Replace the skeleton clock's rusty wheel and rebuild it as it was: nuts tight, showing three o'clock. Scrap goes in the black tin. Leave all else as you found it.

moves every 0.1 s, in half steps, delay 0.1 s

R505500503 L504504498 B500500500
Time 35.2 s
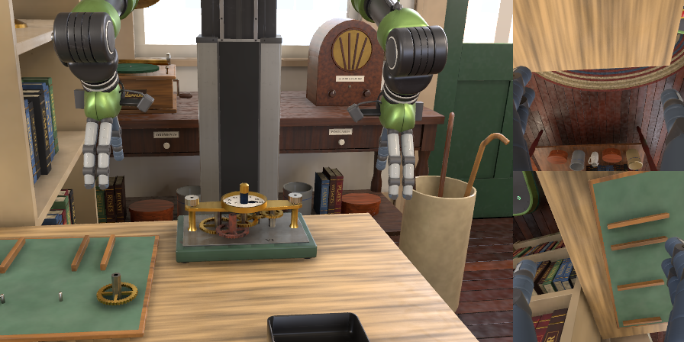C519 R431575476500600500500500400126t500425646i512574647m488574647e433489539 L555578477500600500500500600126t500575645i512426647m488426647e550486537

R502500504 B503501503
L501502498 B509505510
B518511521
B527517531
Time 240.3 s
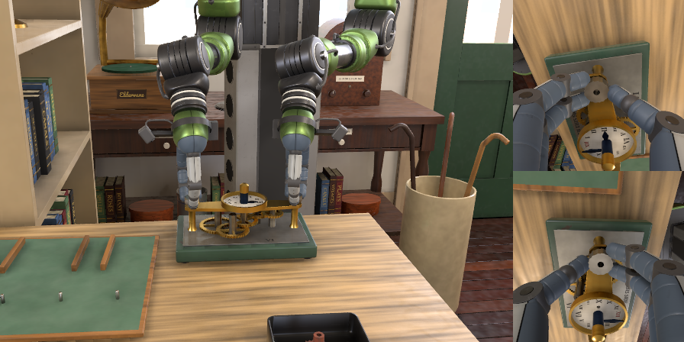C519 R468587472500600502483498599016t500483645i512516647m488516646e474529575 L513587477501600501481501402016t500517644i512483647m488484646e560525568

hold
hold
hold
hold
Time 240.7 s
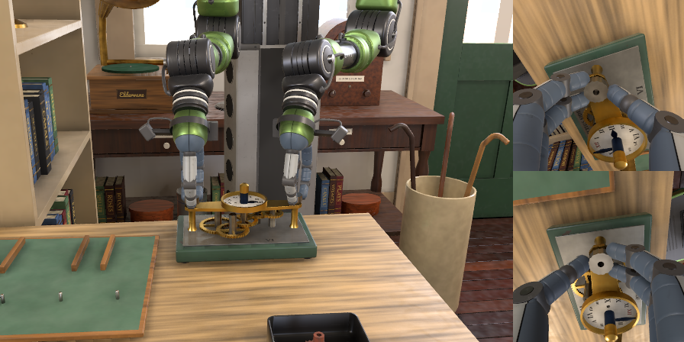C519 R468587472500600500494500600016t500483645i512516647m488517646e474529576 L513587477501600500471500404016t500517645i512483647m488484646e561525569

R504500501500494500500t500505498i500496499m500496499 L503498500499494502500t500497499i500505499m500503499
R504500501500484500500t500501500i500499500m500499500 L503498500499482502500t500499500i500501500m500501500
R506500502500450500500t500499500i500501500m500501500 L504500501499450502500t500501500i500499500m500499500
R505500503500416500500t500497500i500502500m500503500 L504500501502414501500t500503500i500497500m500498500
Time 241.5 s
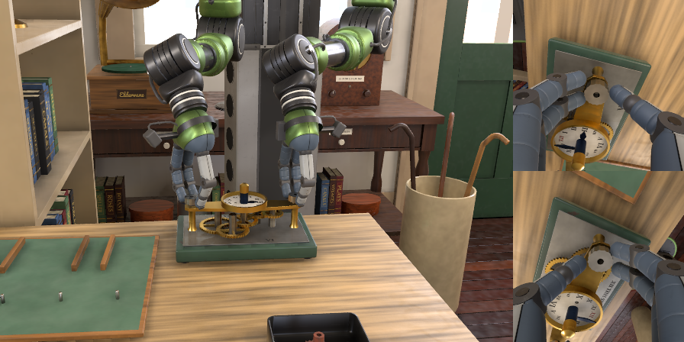C519 R469588472499600501434498575026t500478646i512521647m488521647e475530571 L514588477499600501536502407024t500520645i512479647m488480647e556523566

R503500502500344497500i500493499m500494500 L502498501498344499500t500496501i500506500m500506500
R502498504500350497500t500506500i500498499m500494500 L503498502498348499500t500495500i500507499
R503498502501386498500t500506499m500499499 L505498503500386497500i500502499m500501499
R504498501501438498500t500501500i500497499m500498499 L505498503500438497500t500496498i500503498m500503498
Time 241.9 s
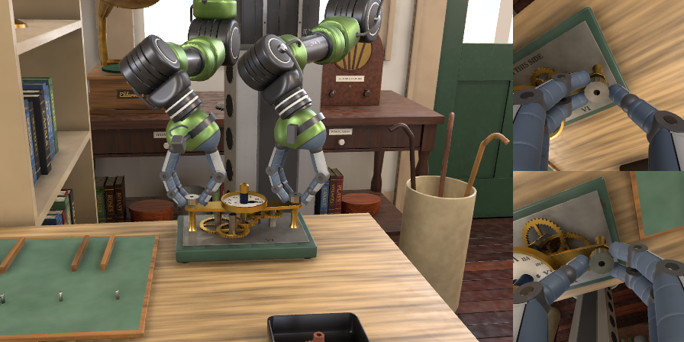C519 R468588473499600500400499502018t500483646i512519647m488517647e472531559 L514587477499600500593501464018t500518646i512483647m488483647e547516555

R503498500500514500500t500503498i500494498m500495498 L502500501501514498500t500493497i500506498m500506498
R503500500500580500500t500506498i500491498m500491498 L500500500500580500500t500493497i500508498m500507498
R500500500499624502500t500508497i500491498m500489497 L500500500500626500500
R500498500500646500500 L500500500500646500500i500508497
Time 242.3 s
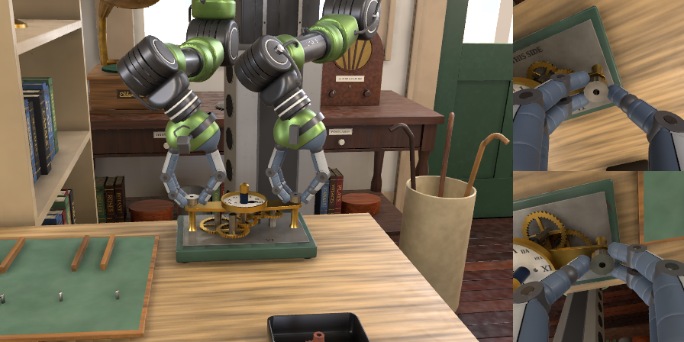C519 R469588472500600500400500508017t500484645i512518647m488518647e472531557 L514587477499600500591501458016t500517645i512483647m488484646e546515553

R500500500500654500500 L500500500498652499500t500493497
R500500500500656500500 L500500500497654500500t500492497i500508497m500506498
R500500500497650500500 L500498500497648500500
R502498501496642502500 L499498502496640502500
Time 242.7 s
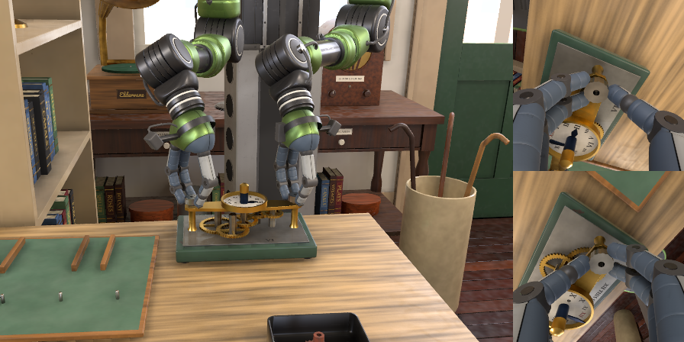C519 R468588472500600502437498578016t500484645i512517647m488517647e474530568 L513587477500600502531502405016t500517645i512483647m488484646e554522564

R502498501494614501500t500504499i500497499m500496499 L500498500494612501500t500496499i500504499m500503499
R502498501494574501500t500501500i500501500m500501500 L500498500496572502500t500499500i500501500m500501500
Rt500499500i500502500m500502500 Lt500502500i500499500m500498500
Rt500498500i500503500m500503500 Lt500503500i500498500m500497500
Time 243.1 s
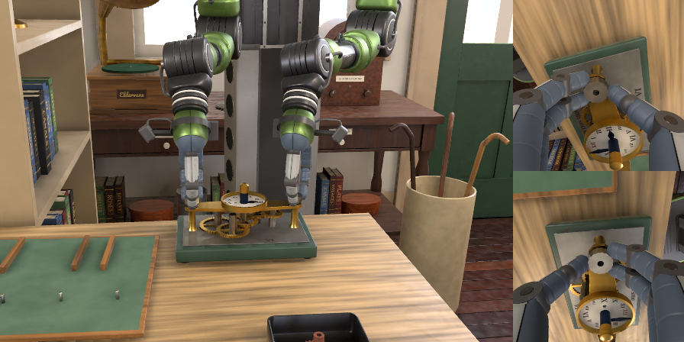C519 R468587472500600501490499600018t500482646i512518647m488517647e474529575 L513587477501600500474500404018t500518645i512482647m488483647e560525569

Rt500497500i500504500m500504500 Lt500504500i500497500m500497500
Rt500497500i500504500m500504500 L502502501
R502502501m500503500 Li500498499m500498499
Rt500498500i500501500
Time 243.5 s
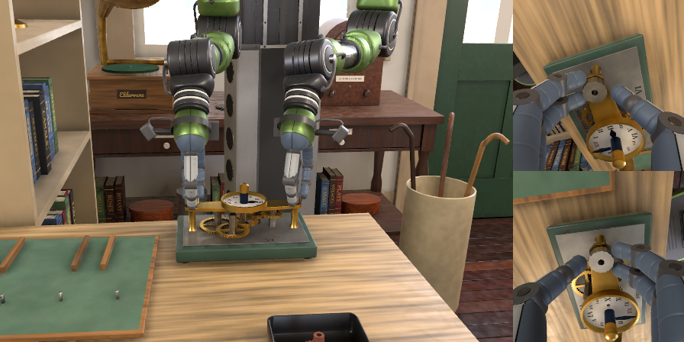C519 R468587472500600500494500600026t500479646i512522647m488521647e474529576 L513587477500600500471500404025t500521645i512479647m488480647e561525569

Ri500499499m500500499
hold
R502500504500480500500 L502500504500480500500
R502500504500442500500 L502500504500442500500
R502500504500404500500 L503502502500404500500t500501500
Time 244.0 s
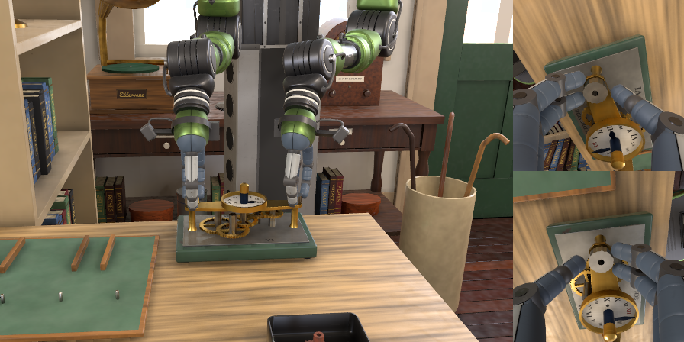C519 R468587472500600500489500599027t500478646i512521646m488522646e474529576 L513587477500600500475500403026t500522645i512478646m488479646e561525569

R503500502500374500500 L502502501500374500500m500500501
R503500500498358499500 L503502500498358499500
R503500500498350499500 L503498500498350499500
R503500500497346498500t500506499i500496500m500495500 L503498500498346499500t500495500i500505500m500505500
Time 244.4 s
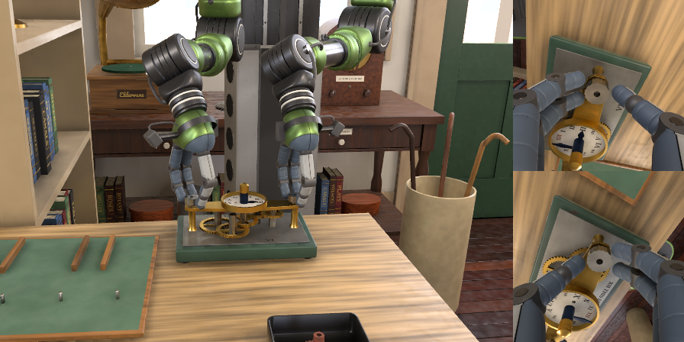C519 R468588473499600501431498572027t500478646i512521646m488522646e475530571 L514588477499600501540501408027t500523645i512478646m488478647e556523565

R503498502500344497500 L503498502498344499500m500506500
R503498502500354497500t500506500i500496500 L503498502498354499500t500495500m500506500
R503498502501396498500t500505500i500501500m500501500 L504498505500396497500t500495500i500500501m500506500
R503498502501452498500t500502500m500501500 L503498502500452497500t500499500i500501500m500502499
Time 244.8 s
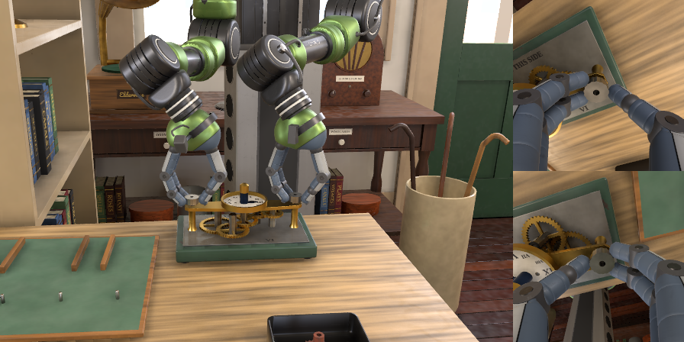C519 R469587473499600499400499498019t500483646i512520647m488518647e472531558 L514587477499600500594501467019t500518646i512482647m488483647e547516554

R502500501500528500500t500502499i500496499m500496499 L503500502501528498500t500496498i500505498m500503498
R500500500502590501500t500504498i500493499m500492498 L502502501500590500500t500494497i500507497m500505497
R500500500500632500500t500507497i500492498m500489497 L500502503500632500500t500495498i500506498m500505498
R500500500500648500500i500494498 L500500503498648499500t500494498i500507498m500505499
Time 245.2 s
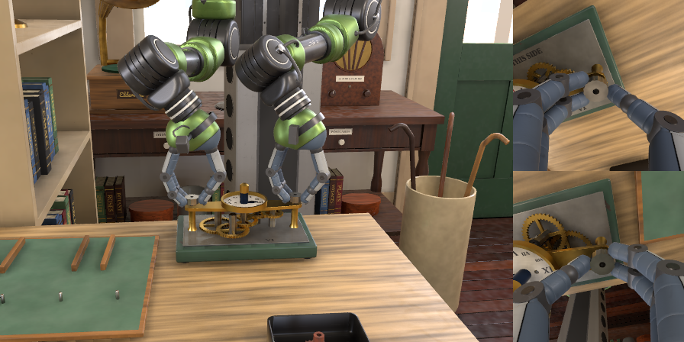C519 R469587472499600500401499512017t500484645i512518647m488519647e472531557 L514587477499600500589501455017t500517645i512482646m488484646e546515553

R500500500498654499500t500506497i500496498m500492497 L499500502498654499500
R500500500497654500500t500507497i500495498 L499500502497654500500t500493498i500508498m500506499
R500500503497646500500 L502500501497648500500t500491497m500506498
R500498503497638500500m500493498 L502498501496638502500
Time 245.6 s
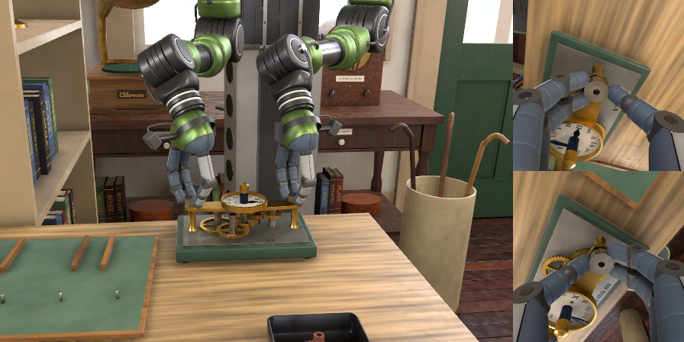C519 R468588472500600502442498581016t500484645i512517646m488517646e474530569 L513587477500600502527502404016t500517645i512483647m488485647e555522564

R502498501496604499500i500496499 L503498500494606501500
R502498501494564501500
L503498500496530502500
hold
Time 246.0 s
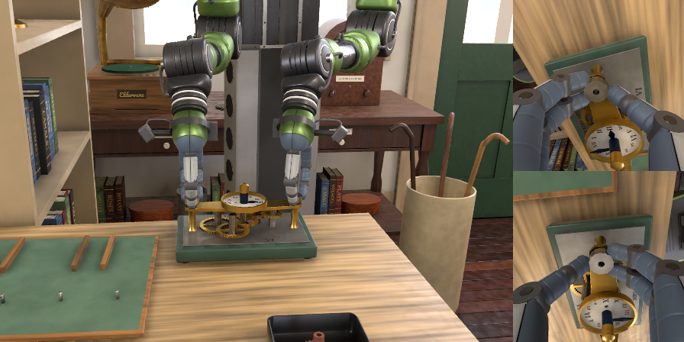C519 R468588472501600500492500600017t500484645i512517646m488517646e474529575 L513587477500600500473500404016t500517645i512483647m488485647e560525569

hold
hold
hold
R503498502502494501500t500505498i500497499m500496499 L503500500500494500500t500495498i500505498m500504498
R503500502502484501500t500501500i500499500m500499500 L503500500500482500500t500499500i500501500m500501500
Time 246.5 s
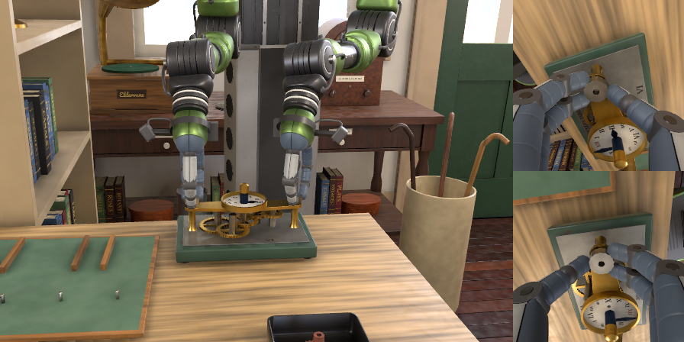C519 R468588472500600500494501600016t500484645i512518646m488517646e474529576 L513587477500600500470500404016t500516645i512482647m488485647e561525569

R505500503502450501500t500499500i500501500m500501500 L504500501500450500500t500501500i500499500m500499500
R505500503500414500500t500498500i500502500m500502500 L504500501500414500500t500503500i500498500m500498500
R505500503500382500500t500497500i500503500m500504500 L504502501500382500500t500504500i500496500m500497500
R503500502498362499500m500503500 L504502501500362500500m500497500
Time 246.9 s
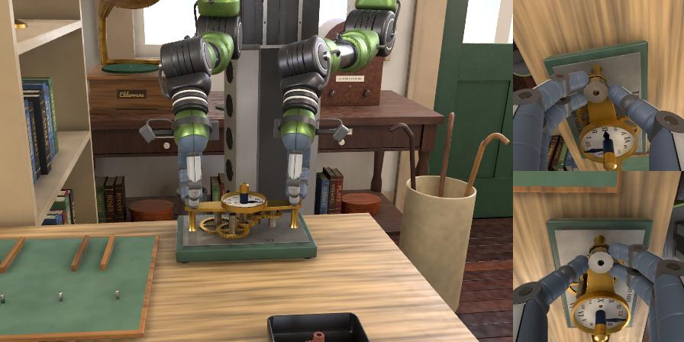C519 R468587472500600501474499596020t500482645i512519647m488518647e474529574 L513587477500600501491501400020t500519645i512481647m488482647e559525568

R503500502498350499500 L503500500498350499500t500502500
R502500501498346499500t500503500i500496500m500496500 L503498500498346499500t500497500i500505499m500505499
R502500501498344499500t500504500i500495500m500495500 L502498501497344498500t500495500m500507499
R503500502500350497500t500504500i500499500m500495500 L503498502498350499500t500495500i500506500
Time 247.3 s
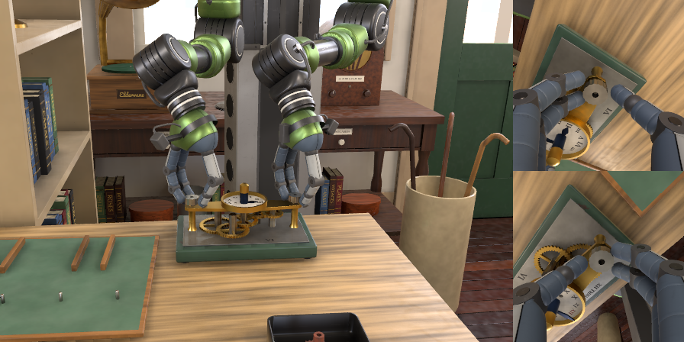C519 R469588472499600501414499551023t500481645i512521647m488520647e474530565 L514588477499600501563502422024t500521645i512479647m488480647e552520561

R503498502500386497500t500504501m500499500 L505498503500388497500t500495500i500500501m500500499
R503498502501438498500t500502499i500497499m500498499 L505498503500438497500t500498499i500501499m500502499
R502498501501514498500t500504498i500493498m500494498 L502500501501514498500t500495498i500504498m500505498
R502500501502580501500t500507496i500491497m500491496 L500500500500578500500t500493497i500508497m500509497
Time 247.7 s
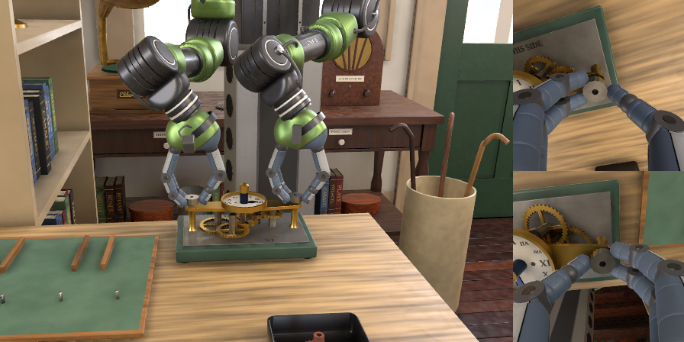C519 R469587473500600499401500486018t500484646i512520647m488519647e471531555 L514587477500600499598500478018t500517646i512481647m488482647e545513551

R501500498502624501500m500491497 L500500500500624500500t500493497
R501500498500646500500t500505498i500495499m500493498 L499500502500646500500t500493497i500508497m500507498
R500498500499652502500t500504499i500496499 L499500502498652499500
R500498500497654500500t500505499i500495499 L499500502497654500500
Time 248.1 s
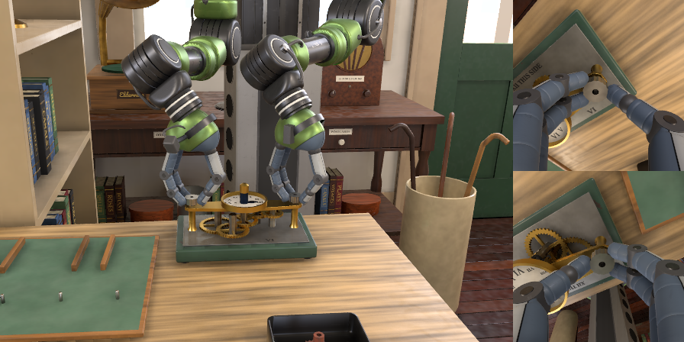C519 R468588472500600501407499537016t500484645i512518646m488518647e473531562 L514587477500600501574501433016t500516645i512482646m488484646e550519559

R499498502497648500500t500506497i500494498m500492497 L502500501497648500500i500507498
R500498503497642500500t500507497 L502498501497642500500
R502498501494614501500t500504499i500497499m500497499 L502498501496614502500t500496499i500504499m500503499
R502498501494572501500t500501500i500501500m500501500 L502498501496572502500t500499500i500499500m500501500
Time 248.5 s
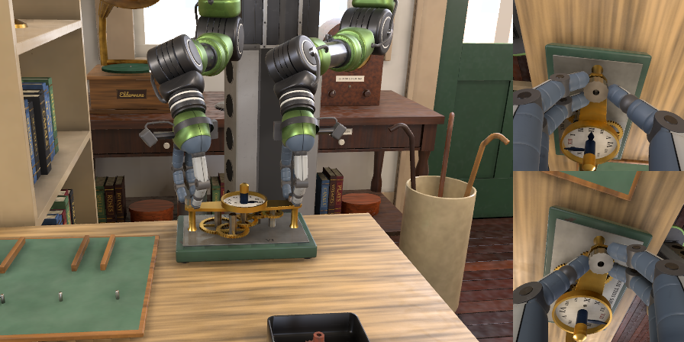C519 R468588472500600502463498593016t500483645i512517646m488516646e474530573 L513588477501600501502501400016t500517645i512482646m488484646e558524567

Rt500499500i500502500m500503500 Lt500501500i500498500m500499500
Rt500498500i500503500m500503500 L503500500t500503500i500497500m500497500
Rt500497500i500504500m500504500 Lt500503500i500497500
R502502501i500503500 Li500499500
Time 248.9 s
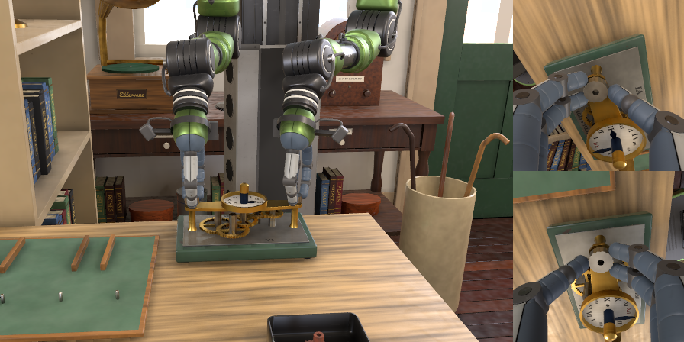C519 R468587472500600500493500600021t500481645i512519647m488519646e474529576 L513587477500600500471500404020t500518645i512480647m488482647e561525569

Rt500497500i500501500 Lm500499500
Lm500499499
R500500503500480500500 L500500503500480500500m500500499
R502500504502442501500 L502502504500442500500
